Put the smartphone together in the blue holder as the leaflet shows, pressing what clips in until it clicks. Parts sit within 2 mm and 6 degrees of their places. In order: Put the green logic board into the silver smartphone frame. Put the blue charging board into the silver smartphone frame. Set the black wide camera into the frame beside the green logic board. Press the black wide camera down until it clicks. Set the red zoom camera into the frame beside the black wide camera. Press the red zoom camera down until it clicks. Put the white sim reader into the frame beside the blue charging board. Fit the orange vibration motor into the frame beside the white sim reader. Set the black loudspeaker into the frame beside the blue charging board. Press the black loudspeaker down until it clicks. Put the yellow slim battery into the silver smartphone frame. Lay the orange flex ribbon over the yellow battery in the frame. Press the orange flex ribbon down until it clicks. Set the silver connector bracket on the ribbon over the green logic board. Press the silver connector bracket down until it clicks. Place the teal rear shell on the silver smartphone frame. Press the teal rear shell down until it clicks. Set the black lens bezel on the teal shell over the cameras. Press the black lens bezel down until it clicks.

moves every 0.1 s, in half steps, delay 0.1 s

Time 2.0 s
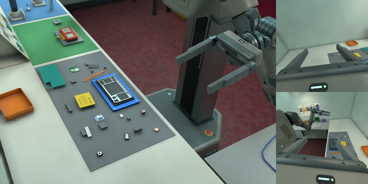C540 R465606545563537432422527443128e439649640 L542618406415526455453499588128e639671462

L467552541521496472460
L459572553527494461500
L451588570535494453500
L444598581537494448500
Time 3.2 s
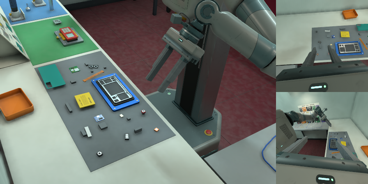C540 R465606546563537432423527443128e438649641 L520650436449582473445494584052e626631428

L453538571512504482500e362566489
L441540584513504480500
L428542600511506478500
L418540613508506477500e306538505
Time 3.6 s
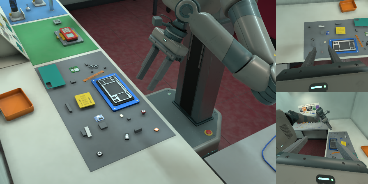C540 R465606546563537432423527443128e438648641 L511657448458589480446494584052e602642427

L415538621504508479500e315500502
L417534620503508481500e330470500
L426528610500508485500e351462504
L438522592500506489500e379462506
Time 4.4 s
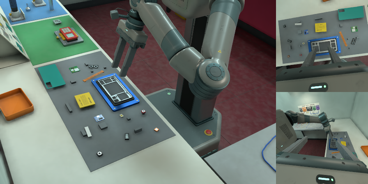C540 R464606546563537432423527443128e438649641 L491666475470594483451500587052e561637428

hold
L501498502500500500500
hold
hold
hold
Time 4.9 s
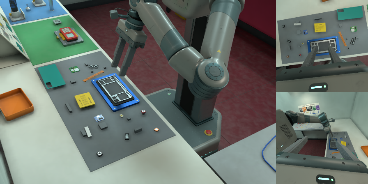C540 R464606546563537432423527443128e438649641 L491666476470594483451500587052e561637428

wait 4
L503498501
hold
hold
L483502516500500500495e478484500
L457508533e451466502
L425516554e416450512
L401522570e391440525
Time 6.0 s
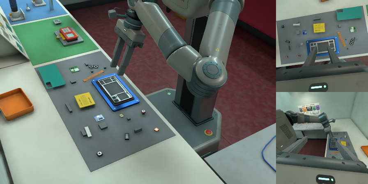C540 R465606546563537432423527443128e438649641 L487667479470594483451500587047e555632429

L388528580499500503500e380432534
L384530581499498503500e377444548
L382532582e381472563
L382532582e388498576
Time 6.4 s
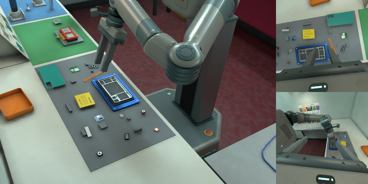C540 R464606546563537432423527443128e438649641 L469671491470594483451501587047e534623436

L383536584
L386540581500500504500
L402544572
L423544555
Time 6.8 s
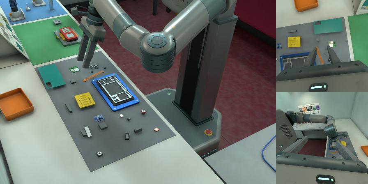C540 R464606546563537432423527443128e438649641 L450678504470594482450501587047e518626450

L453534534
L479524517
hold
hold
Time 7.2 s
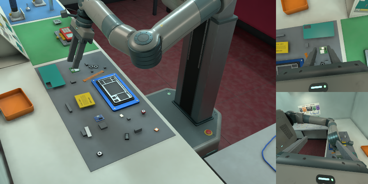C540 R464606546563537432423527443128e438649641 L442684510469593482450500587047e515629455

hold
hold
hold
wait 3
L503518501
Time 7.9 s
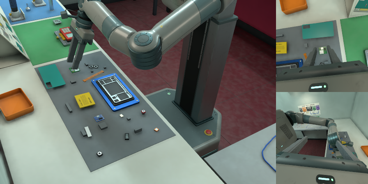C540 R464606546563537432423527443128e438649641 L441684510469593482450500587047e515629455

L503534501
L503538501
L502526499
L502514499
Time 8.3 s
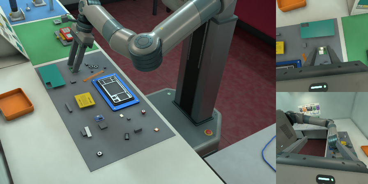C540 R464606546563537432423527443128e438649641 L441689510469593482450500587047e515632456

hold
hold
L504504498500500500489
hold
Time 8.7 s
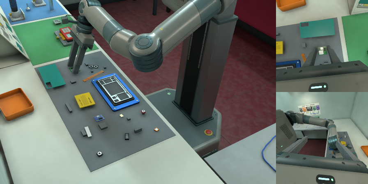C540 R464606546563537432423527443128e438649641 L441689510469593482450500587038e515632456

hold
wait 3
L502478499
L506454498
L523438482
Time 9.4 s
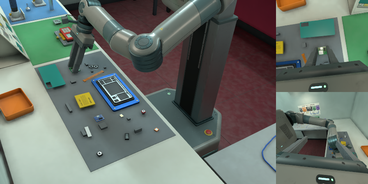C540 R464606546563537432423527443128e438649641 L441687510469593482450500587038e515631456

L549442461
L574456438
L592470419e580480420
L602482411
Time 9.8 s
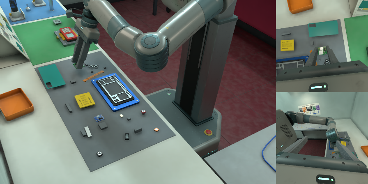C540 R464606546563537432423527443128e438649641 L451679502468593482450500587038e523627446

L606488410
L608494409
L608496409
L608500409
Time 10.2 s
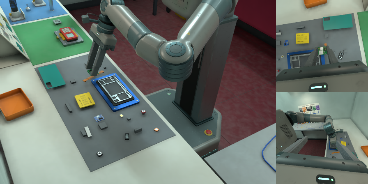C540 R464606546563537432423527443128e438649641 L468678487468593482450499587038e542625433

L608504409e636484436
L608508411e643478442
L605512412
L589520427
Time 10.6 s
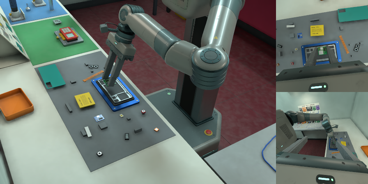C540 R464606546563537432423527443128e438649641 L485679472468593482450500587038e565623423

L569526442
L542524466
L521518483499500498500
hold
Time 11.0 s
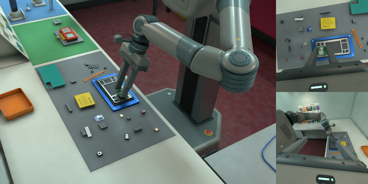C540 R465606546563537432423527443128e438649641 L494683464468593482450500587038e578622420

hold
L503500501
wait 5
L501500502
L500502500
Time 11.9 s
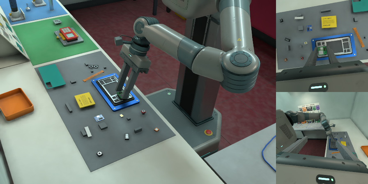C540 R464606546563537432423527443128e438649641 L494684464469593482450500587038e579622420

L500504500
hold
L503502501
L503500501501500502506
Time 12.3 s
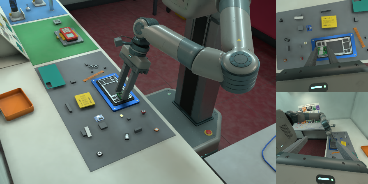C540 R464606546563537432423527443128e438649641 L494685464469593482450500587038e579623420

hold
hold
L501498502
hold
hold
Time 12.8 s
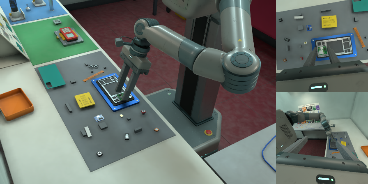C540 R464606546563537432423527443128e438649641 L494685464469593482450499587044e579623420

hold
L500498500500500500469
L498498501
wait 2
L501502502
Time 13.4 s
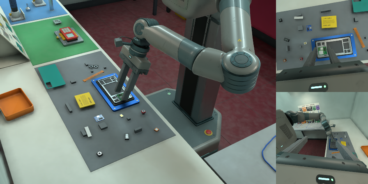C540 R464606546563537432423527443128e438649641 L494685464469593483450499587017e579623420

L503504501
L503508501
hold
L501504502
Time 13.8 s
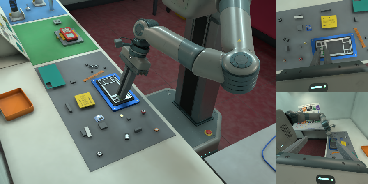C540 R464606546563537432423527443128e438649641 L494686464469593483450499587013e579624420

L501502502
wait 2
L501490502
L499478498
L485468478
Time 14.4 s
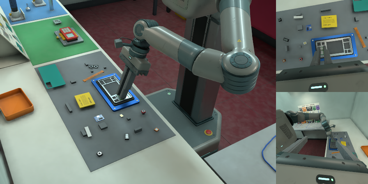C540 R464606546563537432423527443128e438649641 L494685464469593483450499587013e579623420

L467464455500500500521
L448470430
L434480412e488476496
L428492402
